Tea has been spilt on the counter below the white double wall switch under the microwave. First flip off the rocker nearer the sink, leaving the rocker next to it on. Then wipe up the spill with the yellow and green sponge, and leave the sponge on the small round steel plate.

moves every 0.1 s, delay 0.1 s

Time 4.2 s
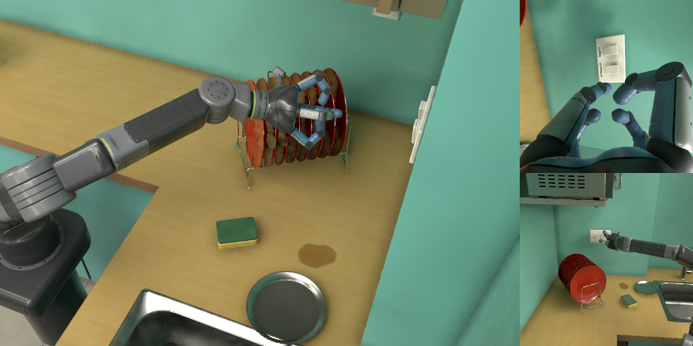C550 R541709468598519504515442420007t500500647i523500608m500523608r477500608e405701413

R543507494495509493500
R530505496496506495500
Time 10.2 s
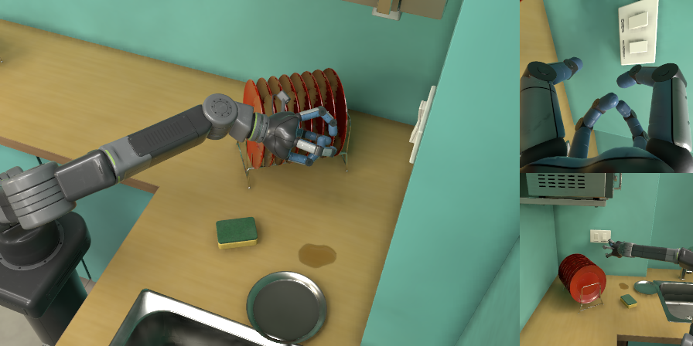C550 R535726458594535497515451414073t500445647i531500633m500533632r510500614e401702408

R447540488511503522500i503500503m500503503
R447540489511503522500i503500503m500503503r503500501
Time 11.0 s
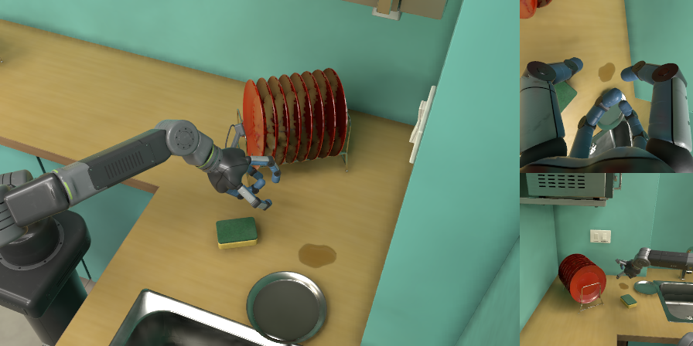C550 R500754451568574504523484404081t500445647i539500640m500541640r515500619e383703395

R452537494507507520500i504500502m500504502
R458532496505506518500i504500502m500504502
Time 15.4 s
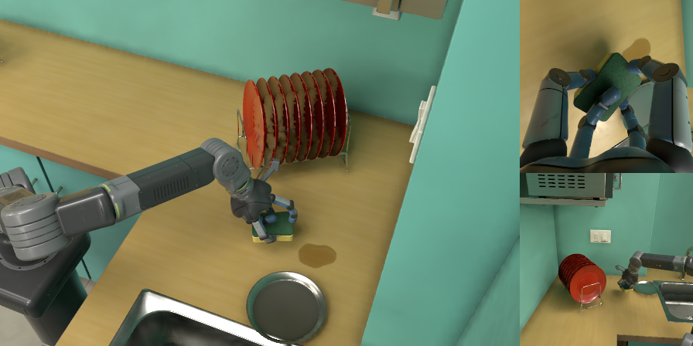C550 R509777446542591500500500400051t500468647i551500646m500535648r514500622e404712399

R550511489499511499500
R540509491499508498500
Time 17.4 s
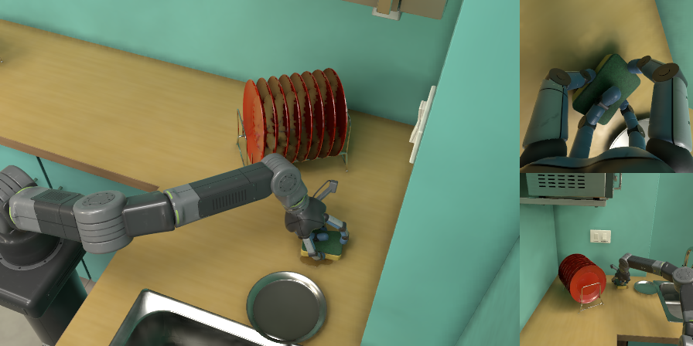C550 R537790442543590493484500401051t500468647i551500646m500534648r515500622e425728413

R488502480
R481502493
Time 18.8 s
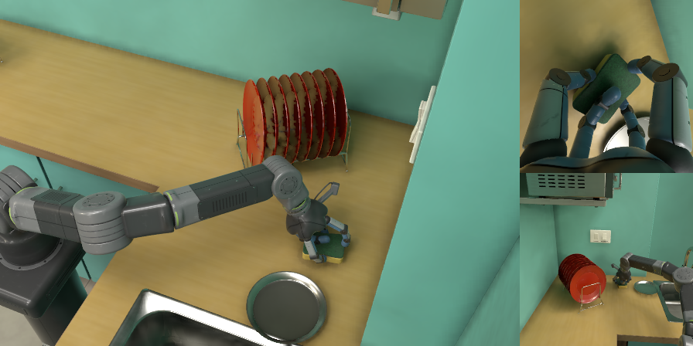C550 R537789440543590493484500401051t500468647i551500646m500534648r515500622e425728412

R481465466500503500500
R471476457500505500500
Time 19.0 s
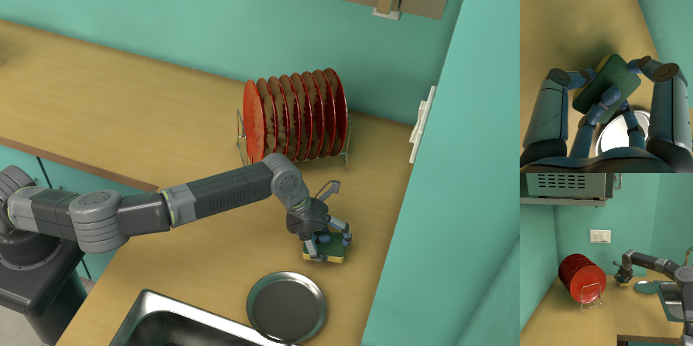C550 R536783437543590493484500401051t500468647i551500646m500534648r514500622e423725411

R465488450500506500500
R463497447500507501500
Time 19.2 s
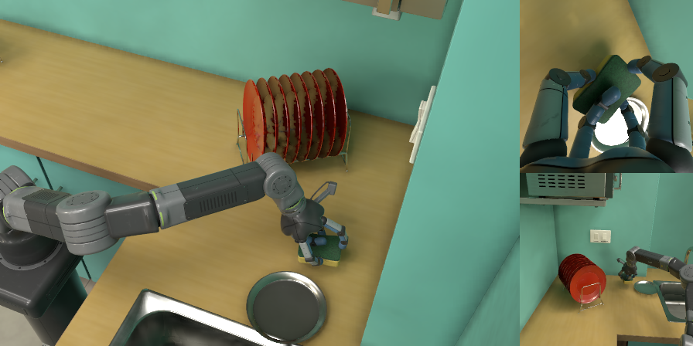C550 R532778430543590492481500402051t500468647i551500646m500534648r514500622e418722407

R464502448500507501500e462486471
R467504451500506501500e465488475
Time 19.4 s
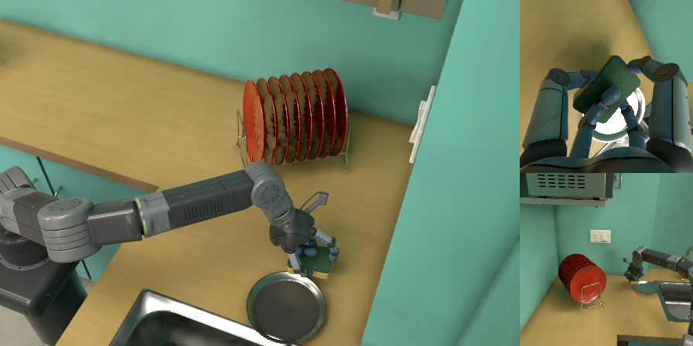C550 R526777422543590490478500403051t500468647i551500646m500534648r514500622e412719401

R471504457500505501500
R477504464500504500500
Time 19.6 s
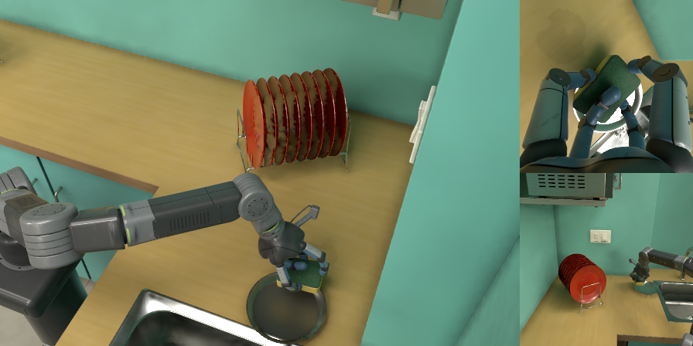C550 R520778413542590489474500403051t500468647i551500646m500534648r514500622e406717397

R484503475500503500500
R491502486
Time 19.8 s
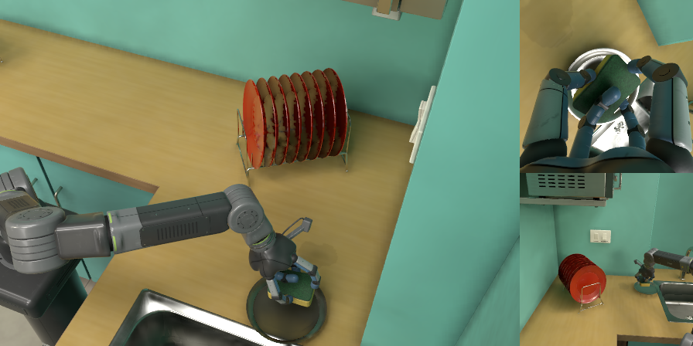C550 R516778407541590488472500404051t500468647i551500646m500534648r514500622e401716394

hold
hold
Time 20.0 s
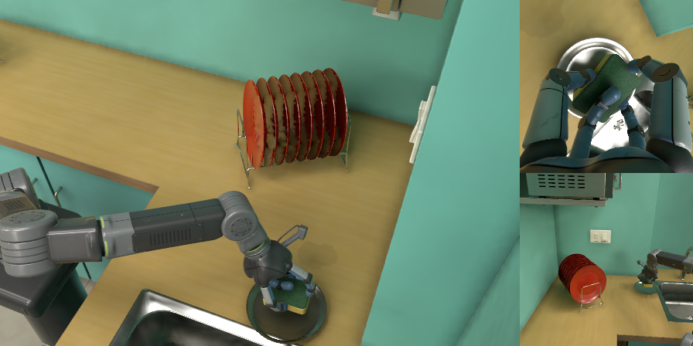C550 R514779404541590487470500405051t500468647i551500646m500534648r514500622e399716392

hold
hold
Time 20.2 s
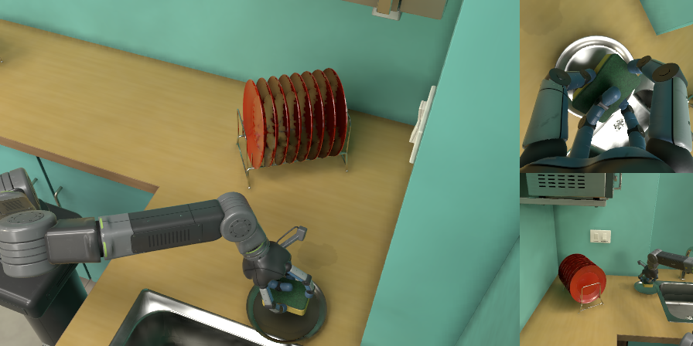C550 R514779403541590487470500405051t500468647i551500646m500534648r514500622e399716392

R500511500
R499520499
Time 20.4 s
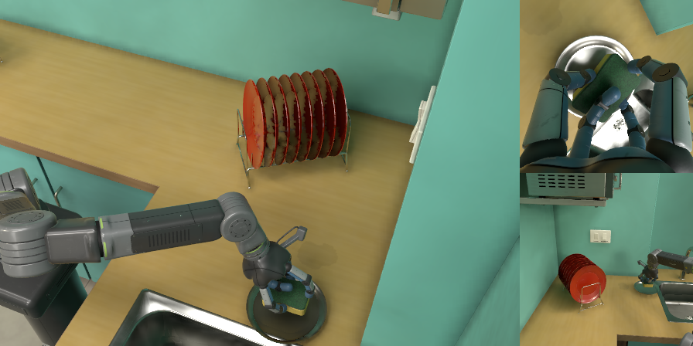C550 R514779403541590487470500405051t500468647i551500646m500534648r514500622e399716392

R499525499
R500521499
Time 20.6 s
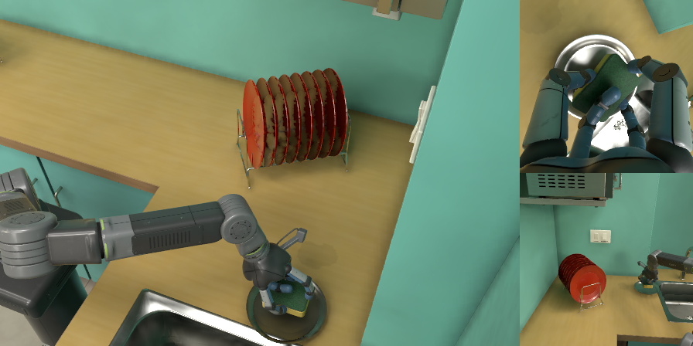C550 R514781403541590487470500405051t500468647i551500646m500534648r514500622e399716392

R500517500
R500512501
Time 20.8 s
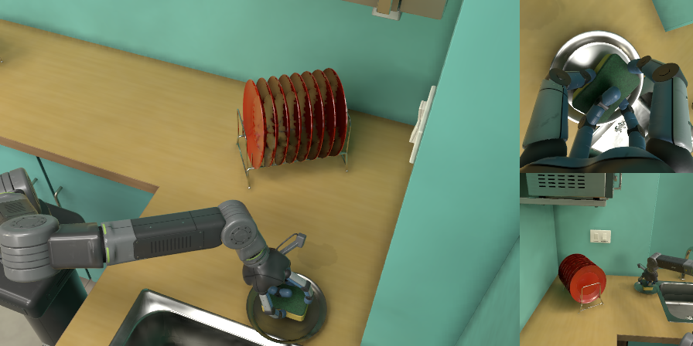C550 R514786403541590487470500405051t500468647i551500646m500534648r514500622e399718391

R500508500
hold
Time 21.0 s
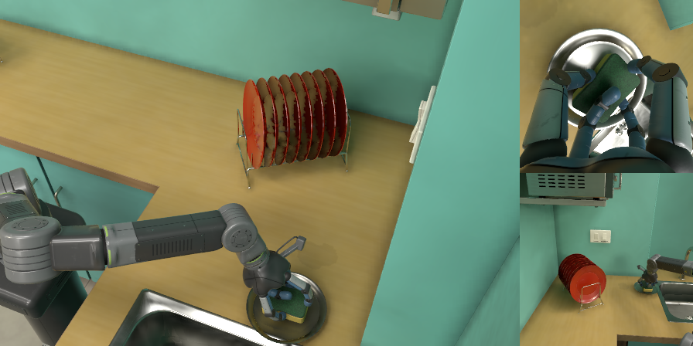C550 R514788403541590487470500405051t500468647i551500646m500534648r514500622e399719391

hold
R500500500
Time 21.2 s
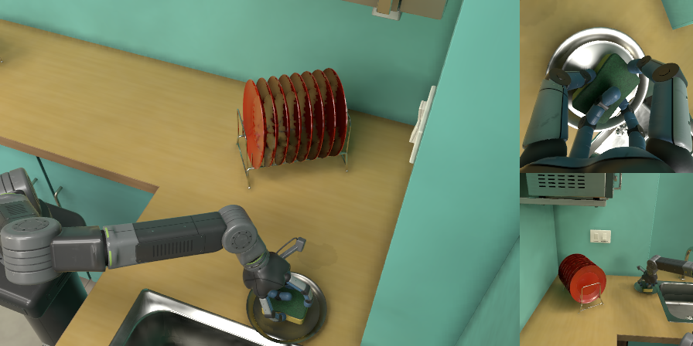C550 R514788403541590487470500405051t500468647i551500646m500534648r514500622e400719391

hold
hold
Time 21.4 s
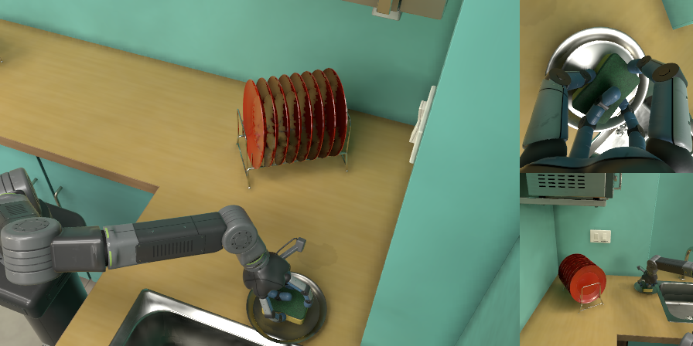C550 R514789403541590487470500405051t500468647i551500646m500534648r514500622e400719391

Rt500484500m500509500
hold
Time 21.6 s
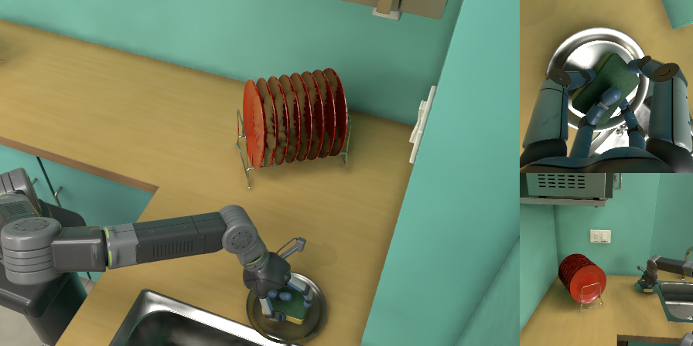C550 R514788403541590487470500405051t500468647i551500646m500534648r514500622e400719391

Rt500484500m500509500
Rt500487499m500509499
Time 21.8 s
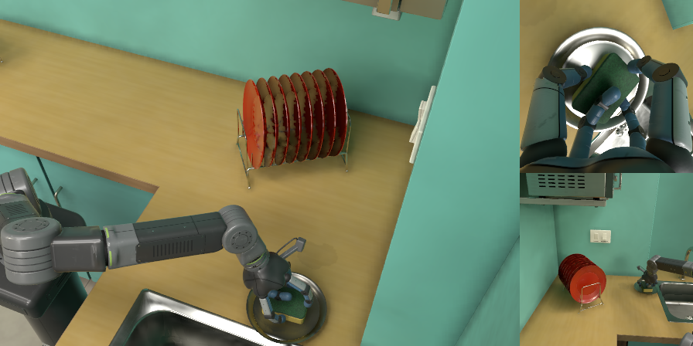C550 R514788403541590487470500405068t500456648i551500646m500540648r514500622e400719391

Rm500509499
Rm500509499
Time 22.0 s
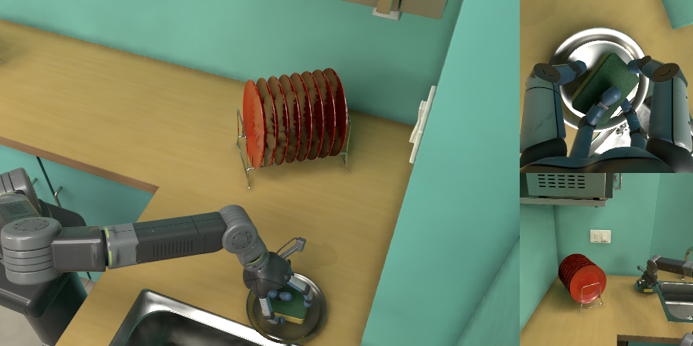C550 R514788403541590487470500405080t500449647i551500646m500544648r514500622e400719391

Rm500510499
hold
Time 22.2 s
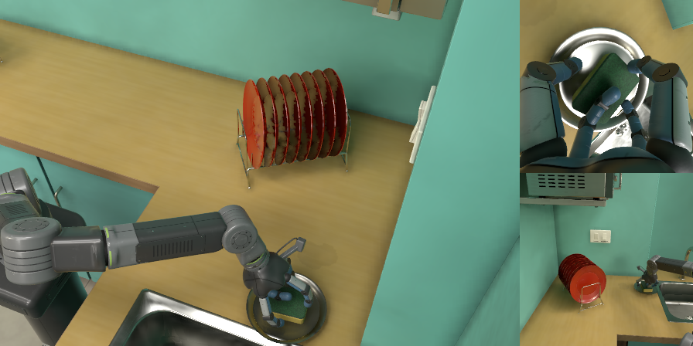C550 R514788403541590487470500405090t500444647i551500646m500550647r514500622e400719391

hold
R498492500m500502500
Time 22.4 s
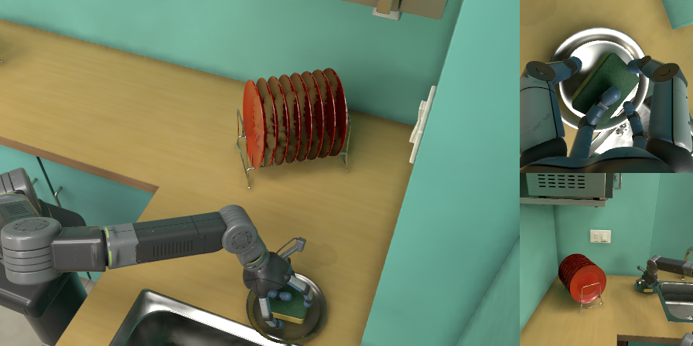C550 R514788403541590487470500405096t500443647i551500646m500555647r514500622e400719391

R497483501
R493468502
